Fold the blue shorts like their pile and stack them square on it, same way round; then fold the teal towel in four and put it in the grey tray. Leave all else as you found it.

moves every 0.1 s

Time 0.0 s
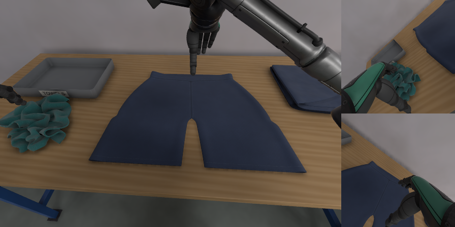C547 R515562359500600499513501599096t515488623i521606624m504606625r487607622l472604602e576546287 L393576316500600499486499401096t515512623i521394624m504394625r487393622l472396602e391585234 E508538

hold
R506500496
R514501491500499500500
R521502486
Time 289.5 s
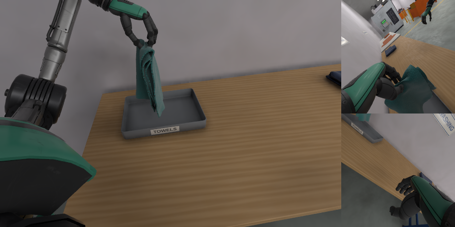C541 R629584259502599514491486599046t515516624i521577625m504577625r488577621l473579610e603527152 L476544382516599499401516502010t517462623i521437625m504437625r487441622l473441609e423550324 E536536

L467504518500501500500e493485499
L469503516501501500500
L473504514501501500500
L477505511500502500500
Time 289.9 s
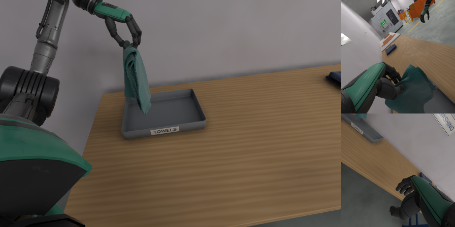C541 R629584259502599514491486599046t515516624i521577625m504577625r488577621l473579610e603527152 L463546389517598499402517504010t517462623i521437625m504437625r487441622l473441609e421546324 E536536

L483505508
L488505505500501500500
L492507502500501501500
L494509500501500502500
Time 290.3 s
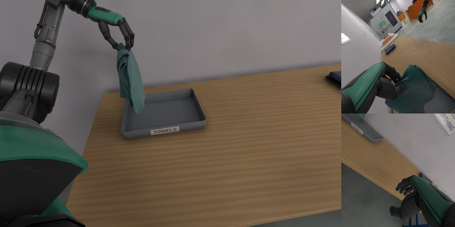C541 R629584259502599514491486599046t515516624i521577625m504577625r488577621l473579610e603527152 L457549391517598499402517506010t518462623i521437625m504437625r487442622l473441609e422544325 E536536

L495513499501500503500
L496515499
L498517499500500502500
L498518499
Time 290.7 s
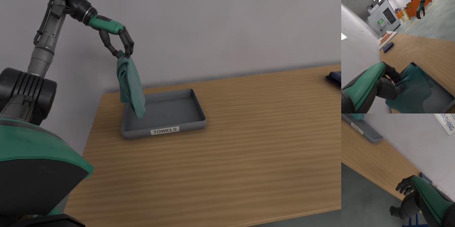C541 R629584259502599514491486599046t515516624i521577625m504577625r488577621l473579610e603527152 L455555391514599499401514506010t518462623i521437625m504437625r487442622l473441609e419547323 E536536

L498517500500500502500m500506498
L497516500
L498514499500500502500t500482493
L499510499m501506498
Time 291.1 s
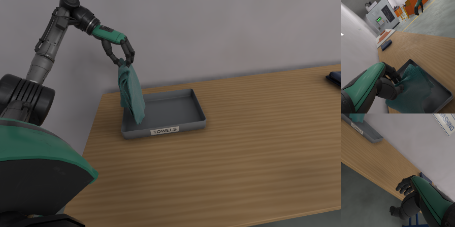C541 R629584259502599514491486599046t515516624i521577625m504577625r488577621l473579610e603527152 L454563391511599499401511506010t518462623i521437625m503438625r487442622l473441609e417550321 E536536

L500505499
hold
Li499513496r501502499
hold
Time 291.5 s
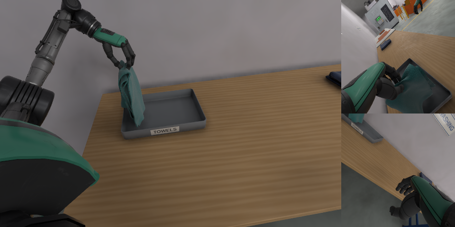C541 R629584259502599514491486599046t515516624i521577625m504577625r488577621l473579610e603527152 L454564391511599499401511506010t518462623i521438625m504438625r487442622l473441609e416550321 E536536

hold
Lm500506498l500501500
hold
hold
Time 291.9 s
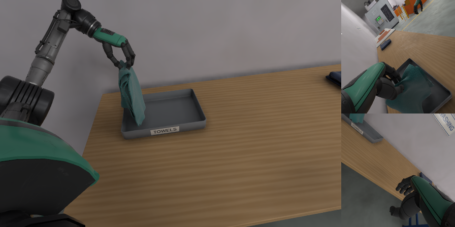C541 R629584259502599514491486599046t515516624i521577625m504577625r488577621l473579610e603527152 L454564391511599499401511506010t518463623i521438625m504438625r488442622l473442609e416550321 E536536

Lt500481493
Lt500481492m500506497
hold
Lt500480492i500513496m500507497r500502500
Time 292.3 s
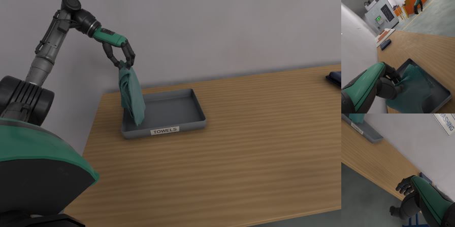C541 R629584259502599514491486599046t515516624i521577625m504577625r488577621l473579610e603527152 L454564391511599499401511506010t517463623i521438625m504438625r488442622l473442609e416550321 E536536

hold
hold
Lm501507498
hold
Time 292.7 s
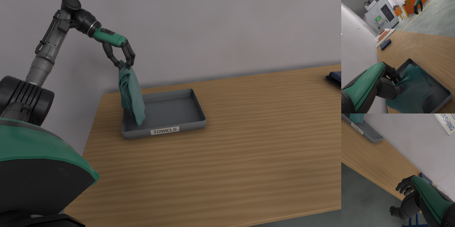C541 R629584259502599514491486599046t515516624i521577625m504577625r488577621l473579610e603527152 L454564391511599499401511506009t518463624i521438626m503438625r488443622l473442609e416550321 E536536

Li499514496
Ll500501500
Li499514495r500502499
Lt500479492m500507497
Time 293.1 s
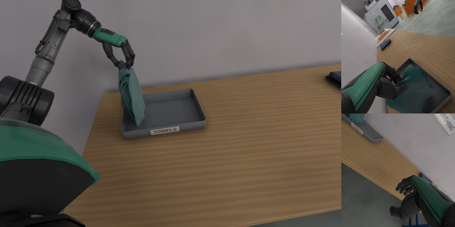C541 R629584259502599514491486599046t515516624i521577625m504577625r488577621l473579610e603527152 L454564391511599499401511506009t518463624i521438626m504439626r488443622l473442609e416550321 E536536

hold
hold
Lr500502500
hold
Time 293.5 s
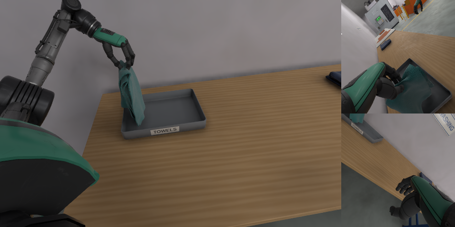C541 R629584259502599514491486599046t515516624i521577625m504577625r488577621l473579610e603527152 L454564391511599499401511506009t517463624i521438626m503439625r487444622l473443609e416550321 E536536

hold
Ll500501500
hold
hold
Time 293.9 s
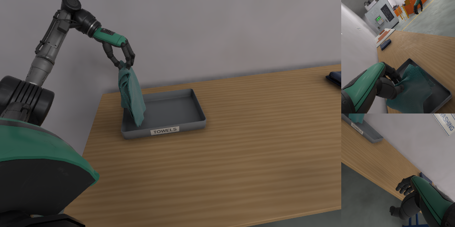C541 R629584259502599514491486599046t515516624i521577625m504577625r488577621l473579610e603527152 L454564391511599499401511506009t518463624i521438626m503439625r487444622l473444609e416550321 E536536

hold
hold
hold
hold
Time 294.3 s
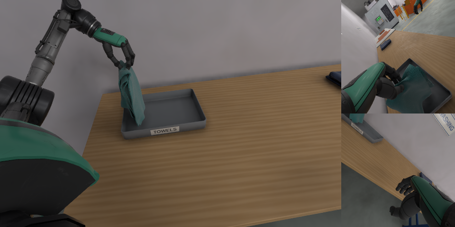C541 R629584259502599514491486599046t515516624i521577625m504577625r488577621l473579610e603527152 L454564391511599499401511506009t517463624i521438626m503439625r487444622l473444609e416550321 E536536

hold
hold
hold
hold
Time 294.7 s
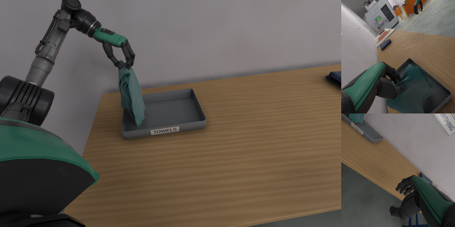C541 R629584259502599514491486599046t515516624i521577625m504577625r488577621l473579610e603527152 L454564391511599499401511506009t517463624i521438626m503439625r487444622l473444609e416550321 E536536

hold
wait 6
L499504500500500501500
L498509501500500502500
L498513501t500479491
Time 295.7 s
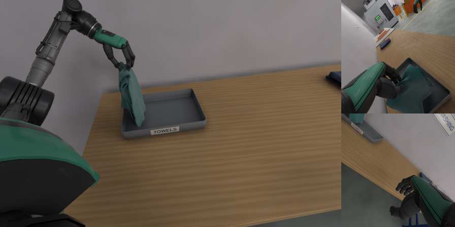C541 R629584259502599514491486599046t515516624i521577625m504577625r488577621l473579610e603527152 L454566391509600499401509506009t517463624i521438626m503439625r487444622l473444609e416551321 E536536

L498514501500500501500
L498513501501500502500
L499512501
L503510501500499502500m501507497
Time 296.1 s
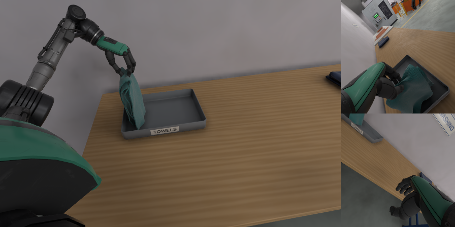C541 R629584259502599514491486599046t515516624i521577625m504577625r488577621l473579610e603527152 L453572392507600500400507506009t517463624i521438626m503439625r487444622l473444609e415552320 E536536

L508509501500499502500
L513508502500499502500
L516507502500498503500
L519507502
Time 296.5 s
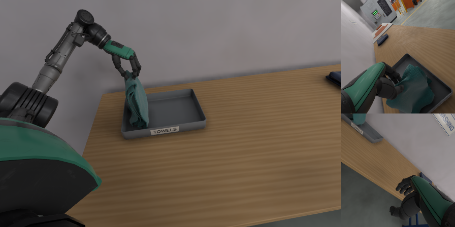C541 R629584259502599514491486599046t515516624i521577625m504577625r488577621l473579610e603527152 L457575392505600500400505504009t517463624i521439626m504439625r487444622l473444609e417554320 E536536

L519508502500498502500
L519510503500498503500e505502502
L519513503501498503500e505503503
L519515503501498503500
